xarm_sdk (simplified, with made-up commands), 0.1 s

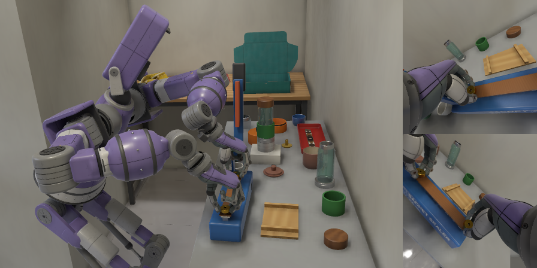R 546 -265 98, -1 0 -100, 92 40 -1, 19, tips 15 30 124, 24 64 125, 6 63 125, -10 40 61. L 524 -66 97, 0 1 -100, -89 -46 0, 19, tips 16 -29 125, 24 -63 126, 6 -63 125, -10 -40 61. Base. Camera 827 -1176 682, -32 87 -37, 95 32 -6
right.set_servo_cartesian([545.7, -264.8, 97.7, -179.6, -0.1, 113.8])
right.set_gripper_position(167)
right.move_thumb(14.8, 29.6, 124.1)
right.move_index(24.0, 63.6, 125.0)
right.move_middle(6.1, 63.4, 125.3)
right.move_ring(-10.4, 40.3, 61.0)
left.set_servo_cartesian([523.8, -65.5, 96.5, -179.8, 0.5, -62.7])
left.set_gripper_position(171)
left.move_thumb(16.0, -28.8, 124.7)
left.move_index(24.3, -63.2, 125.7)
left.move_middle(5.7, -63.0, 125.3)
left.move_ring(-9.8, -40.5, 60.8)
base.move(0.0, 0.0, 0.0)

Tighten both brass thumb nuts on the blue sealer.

right.set_servo_cartesian([546.6, -264.2, 97.8, -179.6, -0.1, 89.1])
right.set_gripper_position(36)
right.move_thumb(16.7, 42.4, 120.7)
right.move_index(22.8, 57.1, 123.2)
right.move_middle(6.0, 56.8, 122.8)
right.move_ring(-10.4, 41.3, 58.5)
left.set_servo_cartesian([524.3, -65.5, 96.6, -180.2, 0.2, -87.1])
left.set_gripper_position(39)
left.move_thumb(15.9, -45.7, 119.7)
left.move_index(22.7, -55.8, 123.3)
left.move_middle(5.7, -56.0, 122.4)
left.move_ring(-9.8, -40.4, 59.2)
base.move(0.0, -0.1, 0.0)
